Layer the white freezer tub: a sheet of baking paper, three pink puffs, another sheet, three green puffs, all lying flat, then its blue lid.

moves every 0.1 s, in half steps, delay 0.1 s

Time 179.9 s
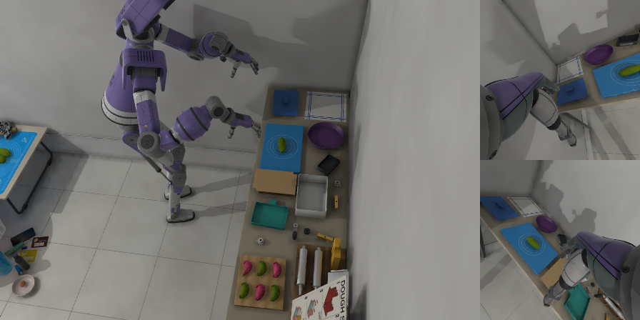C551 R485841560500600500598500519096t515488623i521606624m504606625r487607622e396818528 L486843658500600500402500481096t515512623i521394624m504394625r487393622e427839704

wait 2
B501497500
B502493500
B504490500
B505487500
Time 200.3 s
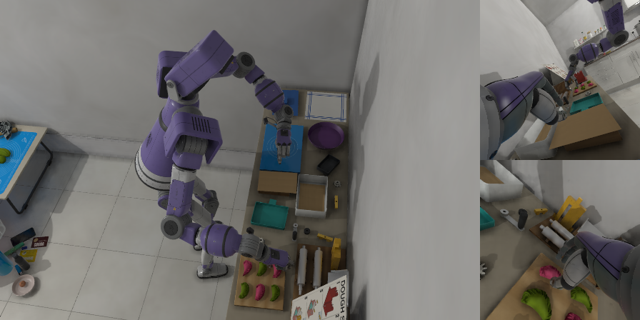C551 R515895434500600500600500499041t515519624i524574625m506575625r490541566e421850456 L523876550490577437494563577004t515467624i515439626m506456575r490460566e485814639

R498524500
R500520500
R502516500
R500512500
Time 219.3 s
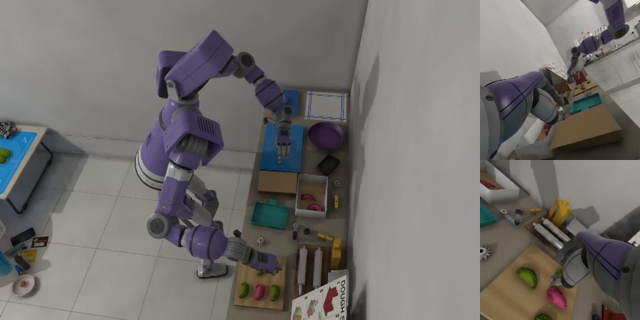C551 R501883419500600500600500491032t515524624i524570625m506570625r490541566e410840451 L523876550490577436494563577004t515467624i515439626m506456575r490460566e485814639

R483534467500516502500
R492540484
R497534495
R500516500
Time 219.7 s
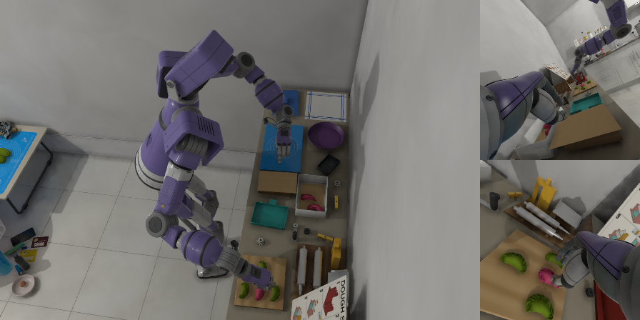C551 R498890413500600500598500481032t515524624i524570625m506570625r490541566e410842453 L523876550490577437494563577004t515467624i515439626m506456575r490460566e485814639

R500504500
hold
hold
R499508496500506500500t500496500i500504500m500504500
R496518489500510500500
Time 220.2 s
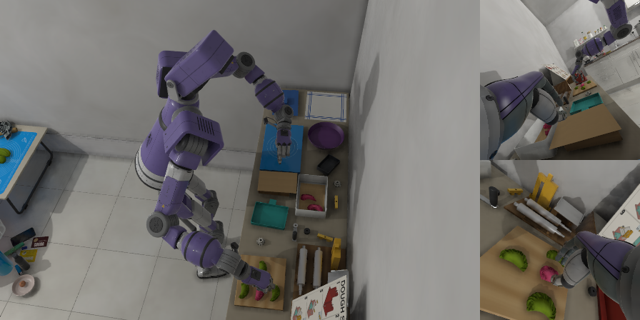C551 R498891413500600500598500481032t515523624i524570625m506570625r490541566e410842453 L523876550490577437494563577004t515467624i515439626m506456575r490460566e485814639

R498526491500508500500
R499530498
R500528500t500499500
R500520500
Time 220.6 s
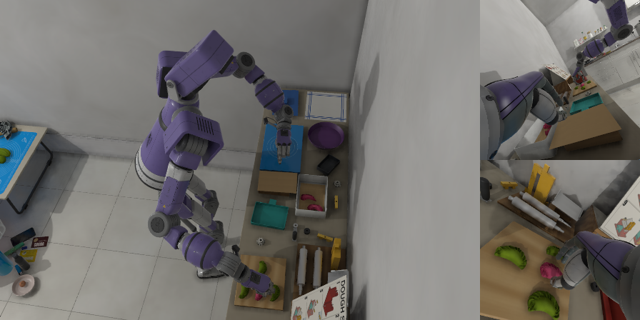C551 R497897411500600500597500476039t515520624i524574625m506574625r490541566e411844454 L523876550490577437494563577004t515467624i515439626m506456575r490460566e485814639

R500518500
R498516500
R500508500
R500502500
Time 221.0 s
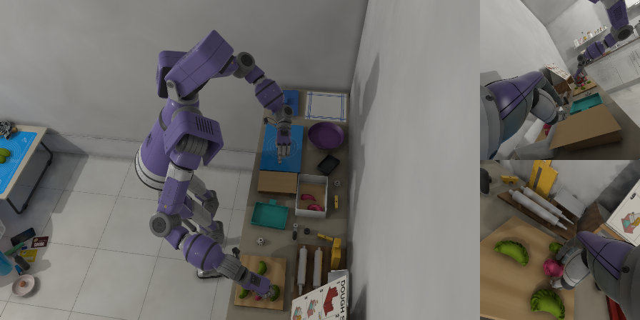C551 R497901411500600500597500476040t515519624i524574625m506574625r490541566e412845455 L523876550490577437494563577004t515467624i515439626m506456575r490460566e485814639

hold
Rm500501500
Rt500503500i500498500m500498500
Rt500508500i500492500m500492500
Rt500512500i500489500m500489500
Rt500502500i500500501m500499500r500500499
Rt500503500i499500500m500500499r500500498
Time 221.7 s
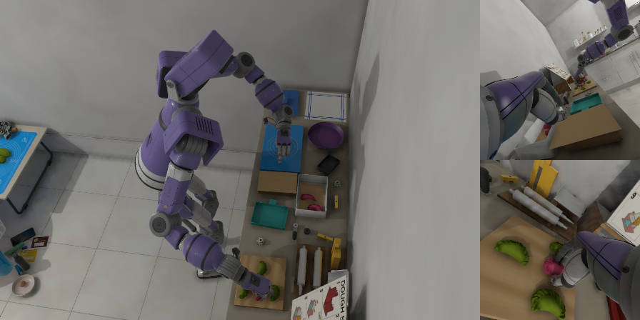C551 R497901411500600500597500476025t515526625i524566625m506566625r490541566e412845455 L523876550490577437494563577004t515467624i515439626m506456575r490460566e485814639

Rt500503499i500499499m500499499
hold
Ri500498500r500500499
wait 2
Rt500503500r500500499
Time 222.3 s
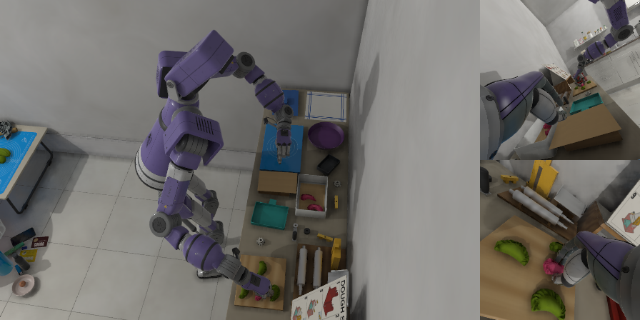C551 R497901411500600500597500476023t515528624i523566625m506566625r490541563e412845455 L523876550490577437494563577004t515467624i515439626m506456575r490460566e485814639

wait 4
R500500500
R500490500
R500476500i500499500
R502454500m500499501
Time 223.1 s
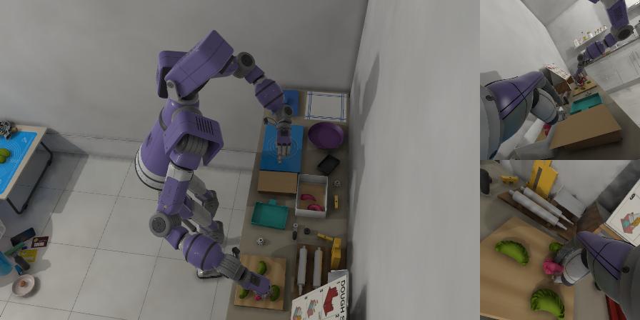C551 R497899411500600500597500476022t515529624i523566625m506566625r490541563e412845455 L523876550490577437494563577004t515467624i515439626m506456575r490460566e485814639

R501438502
R507430512500496498500i500498500m500498500
R516432528500488498500t500502499
R533456559503476497500
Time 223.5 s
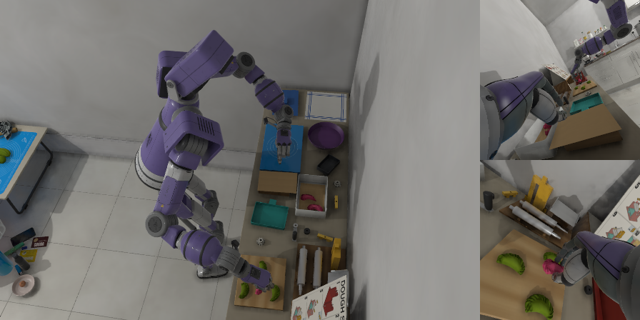C551 R499884414501600500598499480020t515529624i524565626m506565625r490541563e410840452 L523876550490577437494563577004t515467624i515439626m506456575r490460566e485814639

R548482585505464495500t500502500
R558496602506456493500e528512496
R561500607506456493500
R562500609506456493500t500502500m500498500
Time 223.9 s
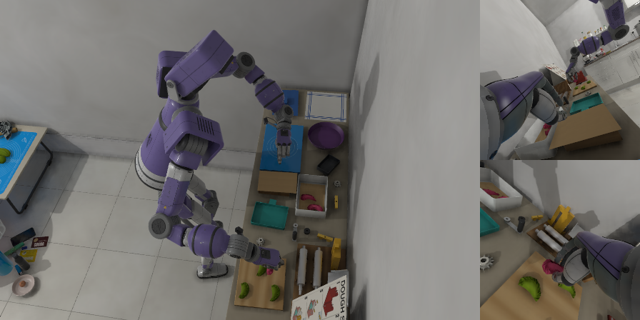C551 R511882435504600504599495509019t515530624i524565626m506564625r490541563e415842450 L523876550490577437494563577004t515467624i515439626m506456575r490460566e485814639

R564500612506454493500i500498500
R562500611506454491500t500502499
R562500609506456491500t500503499i500498499m500498499
R562500609506456493500i500498499
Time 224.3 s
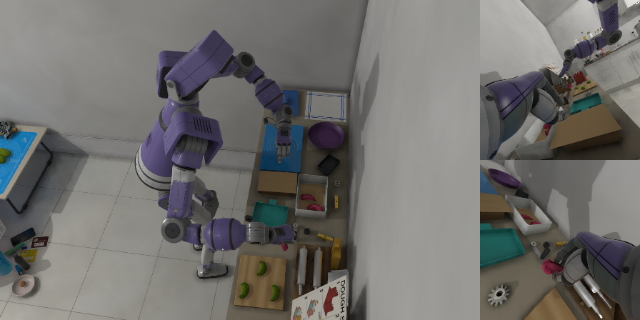C551 R524882460507599510590489542017t515531624i524564626m506563625r490541563e427843448 L523876550490577437494563577004t515467624i515439626m506456575r490460566e485814639

R562500609506454493500
R562500609506454491500m500499500
R563498607506456491500e594516520
R563498607506456493500e599520532
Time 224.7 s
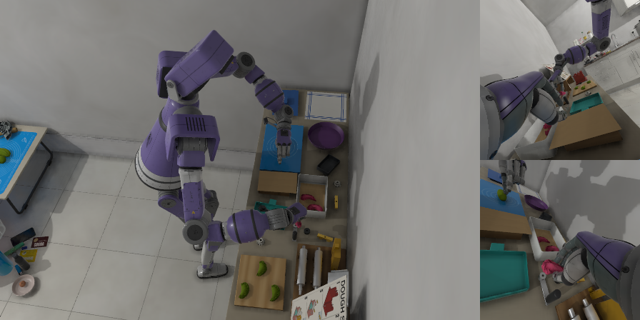C551 R538882485508598516569483570016t515532624i524563625m506562625r490541563e447845448 L523876550490577437494563577004t515467624i515439626m506456575r490460566e485814639

R562500609506456493500e603518543
R562500609506456491500
R563498607506456491500
R563500607506458493500
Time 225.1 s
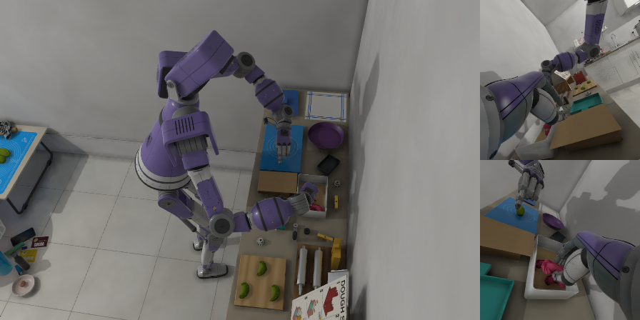C551 R551882509507597522541477588016t515532624i524563625m506562625r490541563e470848460 L523876550490577437494563577004t515467624i515439626m506456575r490460566e485814639

R558500600506460493500
R545504579504466493500
R530508554503476495500
R517516531500488498500
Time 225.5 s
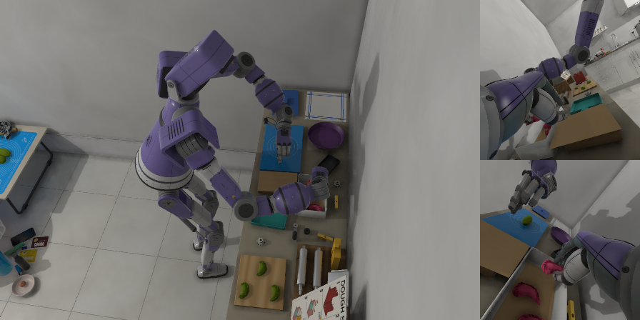C551 R561883526504596527517473595016t515532624i524563625m506562625r490541563e487846475 L523876550490577437494563577004t515467624i515439626m506456575r490460566e485814639

R510520517500496498500
R503514505
hold
R500500500
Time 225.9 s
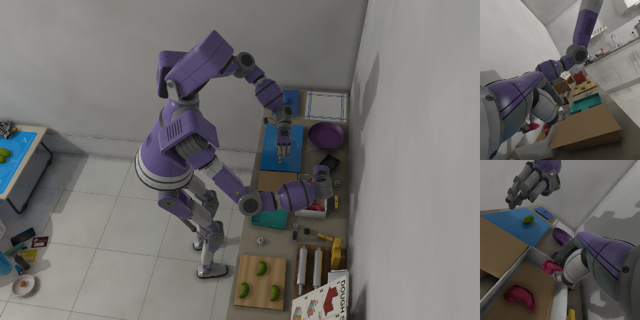C551 R563886528504596527514472595015t515532624i524563625m506562625r490541563e489846477 L523876550490577437494563577004t515467624i515439626m506456575r490460566e485814639

hold
R500502500
R500512500
R500526500
R500544500
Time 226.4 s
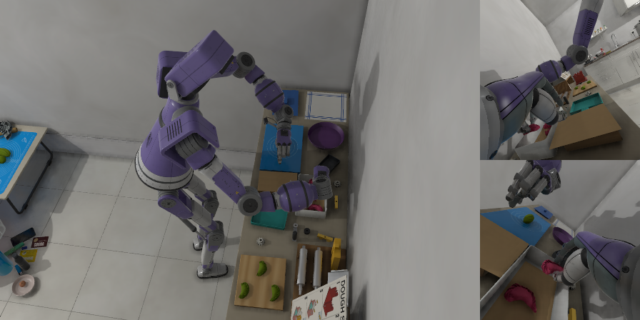C551 R563889529504596527515472595015t515532624i524563625m506562625r490541563e489846478 L523876550490577437494563577004t515467624i515439626m506456575r490460566e485814639

R500554500
R500546500
R500534500
R500526498
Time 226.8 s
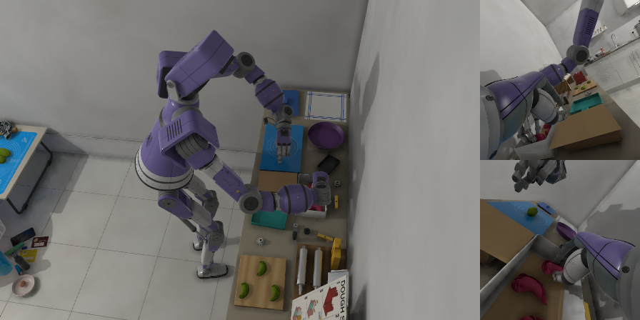C551 R563899529504596528515472595015t515532624i524563625m506562625r490541563e489847481 L523876550490577437494563577004t515467624i515439626m506456575r490460566e485814639

R500520500
R500510500
hold
hold
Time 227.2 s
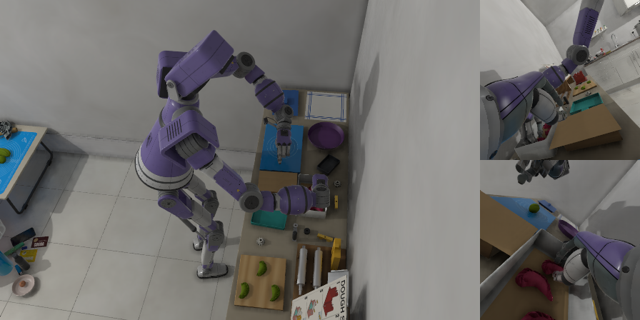C551 R563901528504596527515472595015t515532624i524563625m506562625r490541563e490847483 L523876550490577437494563577004t515467624i516439626m506456575r490460566e485814639

Lt501503501i500497500
Rt500499500i500501500m500501500 Lt500506501i499494500
Rt500495500i500504500m500504500r500500502 Lt500506500
Rt500493500i500506500m500507500r500500503
Li500499500
hold
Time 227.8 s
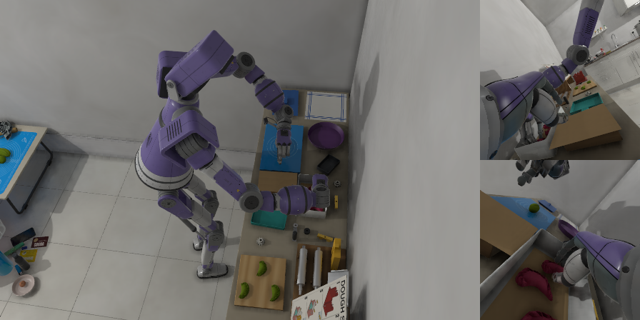C551 R563901528504596527515472595025t515527624i524567625m506567625r490540565e490847482 L523876550490577437494563577013t515473624i515434626m506456575r490460566e485814639

R500498500
R500484500t500499501
R500464500
R500438500
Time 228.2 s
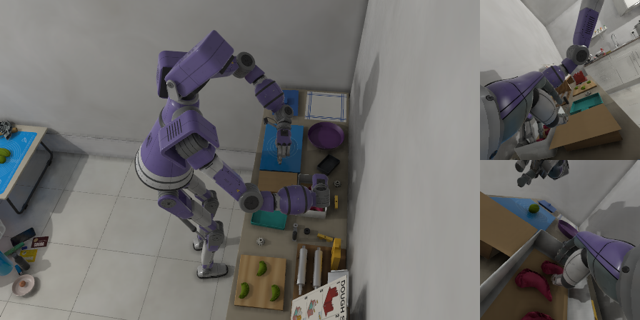C551 R563900528505596527515472595029t515525624i524569625m506569625r490541566e489847482 L523876550490577437494563577013t515473624i515434626m506456575r490460566e485814639

R497420495500502502500
R482424473499512504500
R463450448497526505500
R445472421497538505500
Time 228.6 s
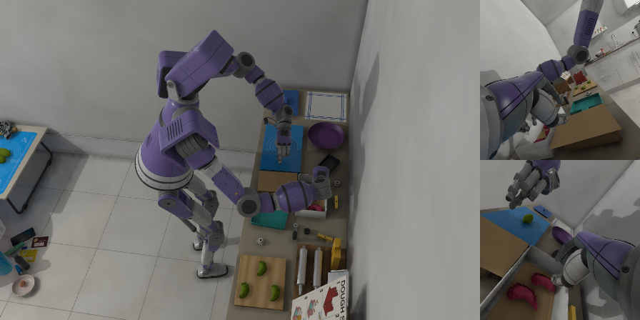C551 R560883524505597526521474594029t515525625i524569625m506569625r490541566e483847471 L523876550490577436494563577013t515473624i515434626m506456575r490460566e485814639

R432486404496546507500
R427492394496552509500
R427492394496552509500
R428494397494550509500e383482446
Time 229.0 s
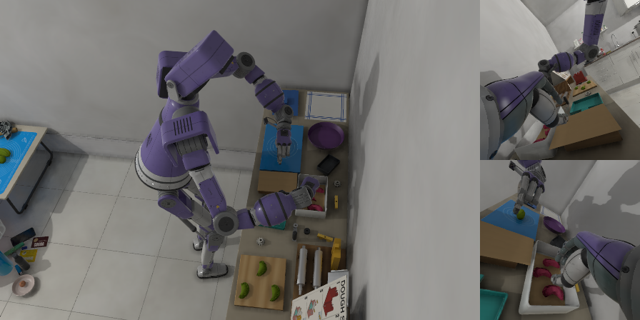C551 R546880503508598520555479581029t515525625i524569625m506569625r490541566e458847452 L523876550490577436494563577013t515473624i515434626m506456575r490460566e485814639

R428494395494550509500e384484462
R428494395494550509500e388486478
R428496395493552511500e393488493
R428494395493552511500e400490505
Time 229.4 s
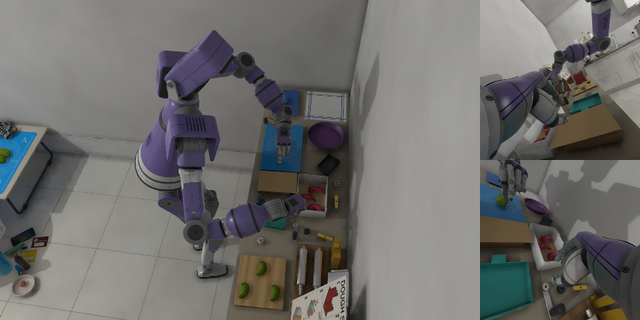C551 R530878480508599512582486555029t515525625i524569625m506569625r490541566e433843447 L523876550490577436494563577013t515473624i515434626m506456575r490460566e485814639

R430496395494552509500
R429498393494552509500
R427496390493552511500 L502502500
R428496395493550511500 L501520502500498500500
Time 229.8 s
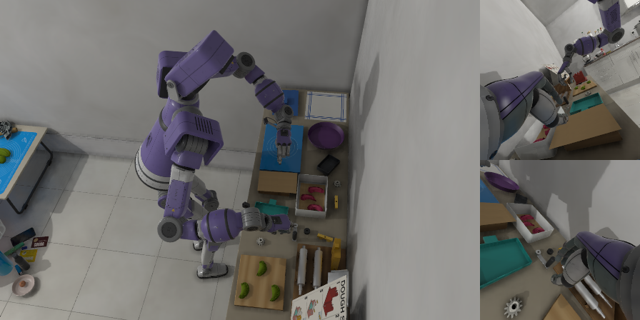C551 R514876457506600506598493519029t515525625i524569625m506569625r490541566e414841451 L523876550490577436494563577013t515473624i515434626m506456575r490460566e485814639

R435496402494546509500 L499538504500496500500
R449500422494538509500 L499548506500496500500
R466500451497524505500 L501544504500496500500
R483502475497512503500 L501526502500496500500
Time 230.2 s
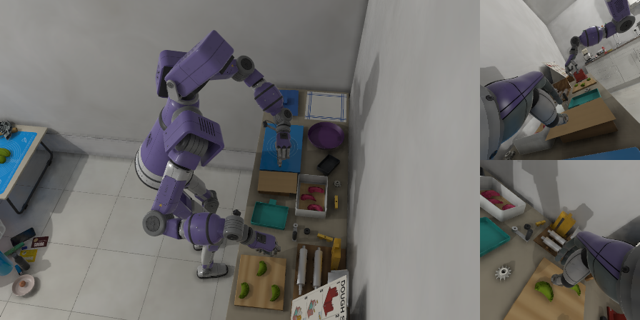C551 R502875438501600501599499489029t515525625i524569625m506569625r490541566e406840454 L523884551492577436493563577013t515473624i515434626m506456575r490460566e483821637

L502508500
hold
L500500500
L500502500
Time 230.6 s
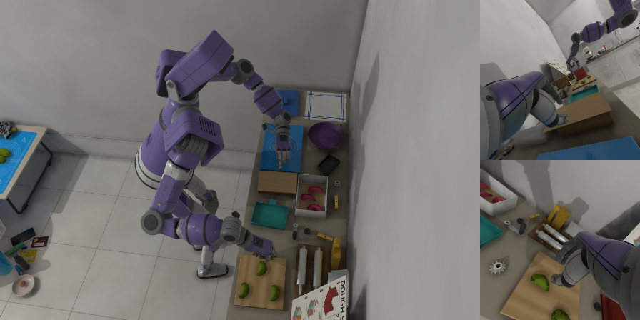C551 R501875436500600500599500486029t515525625i524569625m506569625r490541566e405840454 L523886551493576436491563577013t515473624i515434626m506456575r490460566e483821636

L500514500
L500528500
L500540500
L499544496
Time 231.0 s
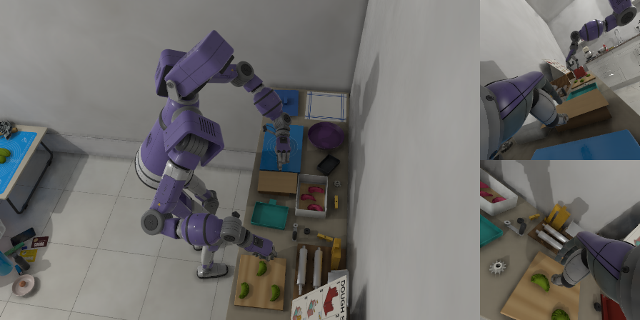C551 R501875436500600499599500486029t515525625i524569625m506569625r490541566e405840454 L523892551492576436491563577013t515473624i515434626m506456575r490460566e483825634

L499530487
L497514479
L497504477
L497502479
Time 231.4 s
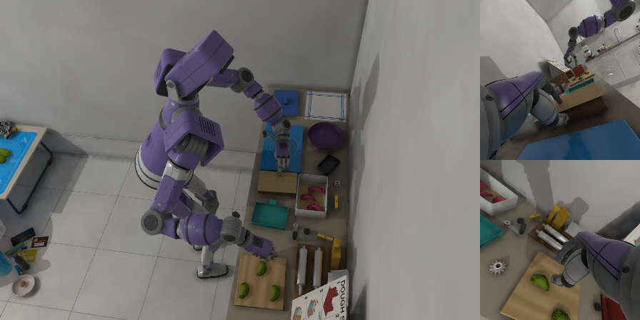C551 R501875436500600499599500486029t515525625i524569625m506569625r490541566e405840454 L523896547492576436492563577013t515473624i515434626m506456575r490460566e483829629

L497500487
L499500494
hold
hold
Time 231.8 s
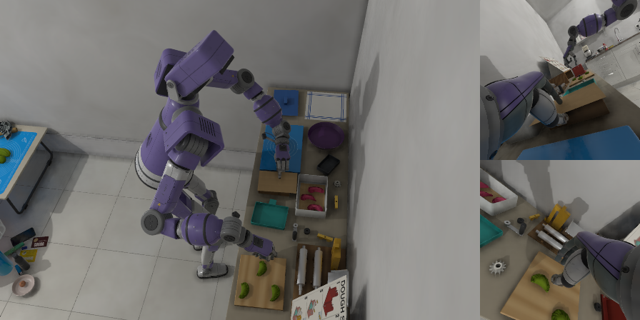C551 R501875436500600499599500486029t515525625i524569625m506569625r490541566e405840454 L522896545493577436491563577013t515473624i515434626m506456575r490460566e483829629

L499498504t500497500i500504500
L499496506t500495500i500506500
L498496508i500506500
L498496508t500496500i501507500
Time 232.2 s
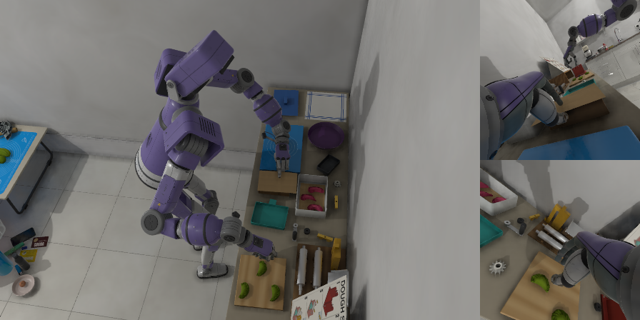C551 R501875436500600499599500486029t515525625i524569625m506569625r490541566e405840454 L522896546493577436492563577008t515470624i515438626m506456575r490460566e483829629

L498496508t500496500i501506500
L498496508t500496500i501507500
Lt500496500i501507499
Lt500496500i501507498
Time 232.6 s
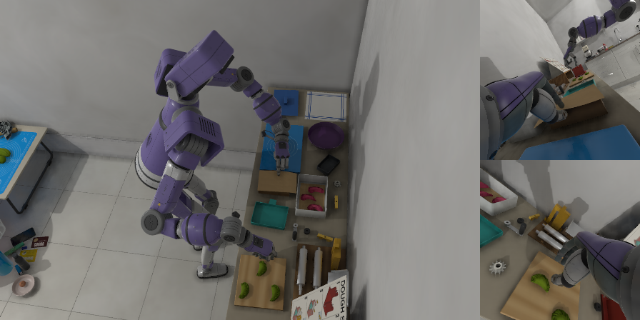C551 R501875436500600499599500486029t515525625i524569625m506569625r490541566e405840454 L522895548493577436491563577000t515465624i517447626m506456575r490460566e482828631

Lt500496500i501506498
L500498498t500495500
L499488496t500494500i500502500
L499474494t500493499i500503499
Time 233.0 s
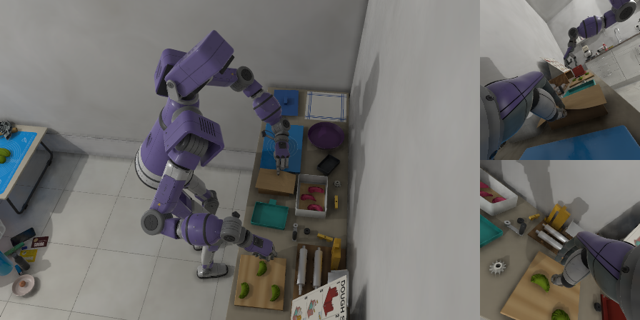C551 R501876436500600500599500486029t515525625i524569625m506569625r490541566e405840454 L522894547493577436491563577000t514462625i517449625m506456575r490460566e483827632

L499456487t501492499
L498440481t501493499i500501500
L497424470t501496498i500502499m500500499r500500499
L496414464t501496498i501504499m500500498
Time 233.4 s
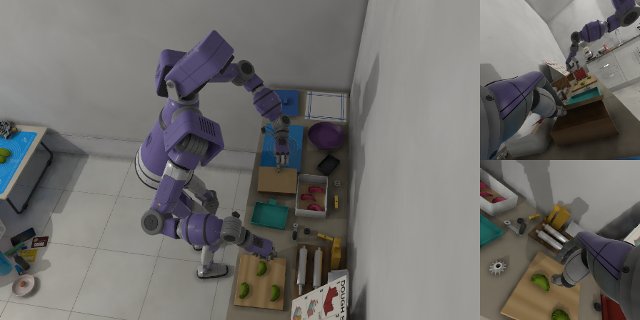C551 R501875436500600499599500486029t515525625i524569625m506569625r490541566e405840454 L521881543493577436491563577000t514460625i516447626m506456574r490460566e484819636

L499412471
L503418480500498500500r500500499
L509444488500492500500
L517468488498482500500
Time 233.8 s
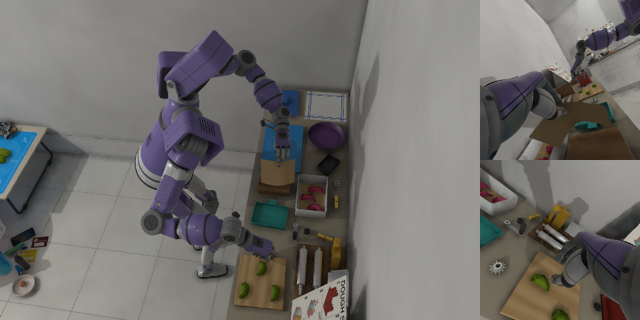C551 R501875436500600500599500486029t515525625i524569625m506569625r490541566e405840454 L522865538495577436489563577000t515461625i517447626m506456573r490460565e486809639

L522484485498468501500
L525492483500454502500
L527496480500448500500
L530498476500448498500
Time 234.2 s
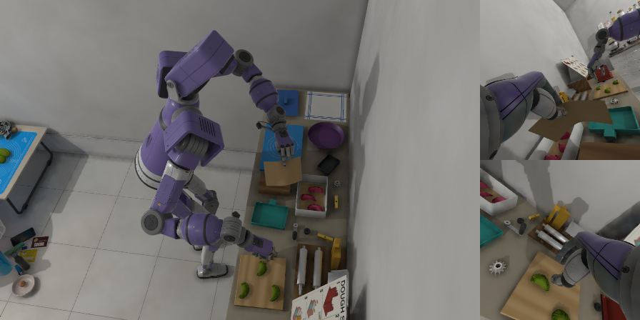C551 R501875436500600500599500486029t515525625i524569625m506569625r490541566e405840454 L528862534513577437466563570000t515461625i517447626m506456573r490460564e481817642

L532500477500450498500
L535502475500448498500
L537502476500446498500
L537502474498446500500
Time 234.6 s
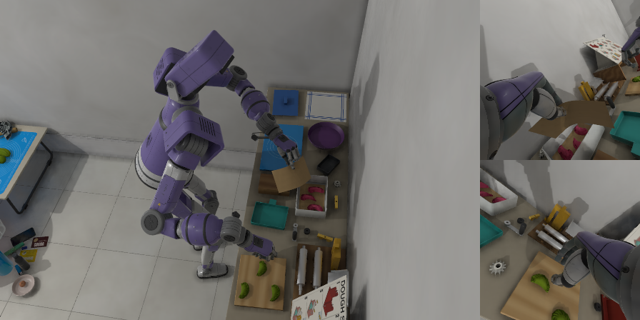C551 R501875436500600499599500486029t515525625i524569625m506569625r490541566e405840454 L537862529536577448442563552000t515461625i517447626m506456573r490460564e473838634

L537500474498448500500
L537502474500446498500
L537500474500446498500
L538502472500446498500e479540380
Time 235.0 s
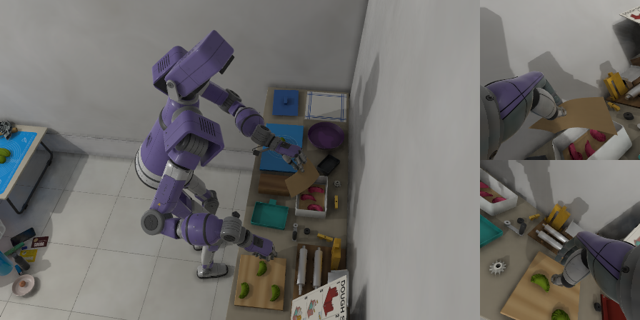C551 R501875436500600499599500486029t515525625i524569625m506569625r490541566e405840454 L546862524553577464427563526000t515461625i517447626m506456573r490460564e466853613

L538502470502446499500e495516382
L536500471502448500500e513494394
L526500475500458500500e523480421
L519498482500472498500e525476448
